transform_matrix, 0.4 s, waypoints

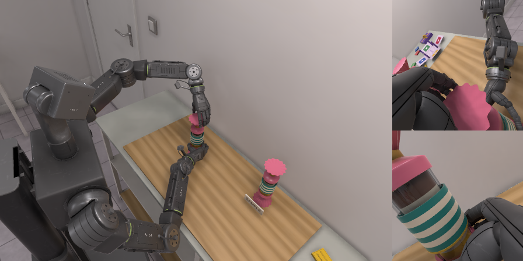R 566 163 78, 27 92 -30, 96 -28 0, 55, tips 13 8 105, 17 77 108, 3 76 105, -11 75 102, -23 76 91. L 569 164 237, 0 0 -100, 9 100 0, 79, tips 13 7 104, 19 -86 105, 3 -82 105, -11 -79 102, -23 -76 91. Base. Camera 134 -605 1016, 35 63 -69, 89 -45 4
right matrix: 0.084 0.959 0.270 0.566 0.287 -0.283 0.915 0.163 0.954 0.001 -0.299 0.078; gripper: 0.055; thumb: 0.013 0.008 0.105; index: 0.017 0.077 0.108; middle: 0.003 0.076 0.105; ring: -0.011 0.075 0.102; little: -0.023 0.076 0.091
left matrix: -0.996 0.093 -0.001 0.569 0.093 0.996 0.002 0.164 0.002 0.002 -1.000 0.237; gripper: 0.079; thumb: 0.013 0.007 0.104; index: 0.019 -0.086 0.105; middle: 0.003 -0.082 0.105; ring: -0.011 -0.079 0.102; little: -0.023 -0.076 0.091
base: 0.000 0.000 0.000

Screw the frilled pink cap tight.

right matrix: 0.085 0.959 0.270 0.566 0.286 -0.283 0.915 0.163 0.954 -0.001 -0.299 0.078; gripper: 0.041; thumb: 0.013 0.024 0.103; index: 0.017 0.076 0.107; middle: 0.003 0.067 0.104; ring: -0.011 0.074 0.102; little: -0.023 0.076 0.092
left matrix: -0.956 -0.293 -0.005 0.568 -0.293 0.956 0.000 0.162 0.005 0.002 -1.000 0.252; gripper: 0.081; thumb: 0.013 0.011 0.103; index: 0.018 -0.089 0.105; middle: 0.003 -0.090 0.106; ring: -0.011 -0.090 0.102; little: -0.024 -0.088 0.085
base: 0.000 0.001 0.000
